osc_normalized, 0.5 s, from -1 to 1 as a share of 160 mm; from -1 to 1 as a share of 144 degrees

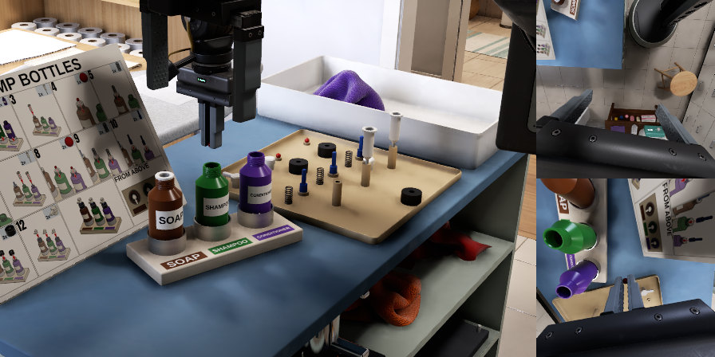R 602 -163 138, 0 0 -100, 96 -29 0, 8. L 389 359 405, 0 0 -100, -91 42 0, 110. Base. Camera 80 1046 650, 30 -86 -40, -94 -34 3

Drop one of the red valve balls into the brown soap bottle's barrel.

[-0.001, 0.786, 0.206, 0.000, 0.000, 0.000, 0.88, 0.000, 0.000, 0.000, 0.000, 0.000, 0.000, -1.00, 0.000, 0.000, 0.000]
